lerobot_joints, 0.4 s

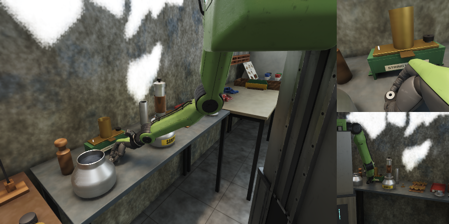R joints -4 18 63 -9 78, 481 -323 14, 53 39 -76, 59 -81 0, 12, tips 16 28 124, 15 65 125, 6 44 71, -10 40 63. Torso joints 917. Base. Camera 170 320 480, 8 -94 -34, -100 -7 -2
{"j1.pos": -3.6, "j2.pos": 17.7, "j3.pos": 62.9, "j4.pos": -8.6, "j5.pos": 77.6, "grip.pos": 12, "thumb_x.pos": 15.5, "thumb_y.pos": 27.6, "thumb_z.pos": 124.0, "index_x.pos": 15.2, "index_y.pos": 64.9, "index_z.pos": 125.2, "middle_x.pos": 6.1, "middle_y.pos": 43.7, "middle_z.pos": 70.7, "ring_x.pos": -10.0, "ring_y.pos": 40.4, "ring_z.pos": 63.0, "t1.pos": 916.9, "forward.pos": 0.0, "left.pos": 0.0, "turn_left.pos": 0.0}

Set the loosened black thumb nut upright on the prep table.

{"j1.pos": -4.3, "j2.pos": 18.0, "j3.pos": 64.8, "j4.pos": -9.9, "j5.pos": 78.0, "grip.pos": 0, "thumb_x.pos": 15.6, "thumb_y.pos": 32.6, "thumb_z.pos": 122.9, "index_x.pos": 15.4, "index_y.pos": 60.8, "index_z.pos": 124.2, "middle_x.pos": 6.1, "middle_y.pos": 43.7, "middle_z.pos": 67.1, "ring_x.pos": -10.0, "ring_y.pos": 41.4, "ring_z.pos": 59.0, "t1.pos": 916.8, "forward.pos": 0.0, "left.pos": 0.0, "turn_left.pos": 0.0}
